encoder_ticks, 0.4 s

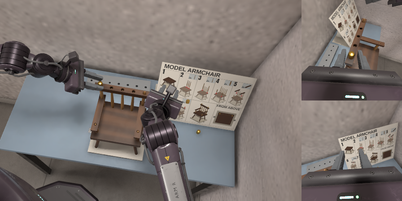R joints 98 48 -80 105 -57 -28 -58, 656 -123 391, 82 22 -52, 26 -96 0, 38. L joints 106 66 -89 124 -47 -2 -72, 529 95 362, 57 -57 -59, -71 -71 0, 30. Torso joints 666. Base. Camera 222 -270 1191, 40 20 -89, 61 -78 10
3165,2599,1135,3246,1401,1729,1390,38,3249,2795,1033,3461,1513,2030,1232,30,666,0,0,2048

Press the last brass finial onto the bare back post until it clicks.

3151,2608,1128,3246,1421,1721,1377,43,3260,2795,1044,3459,1498,2042,1243,32,666,0,0,2048
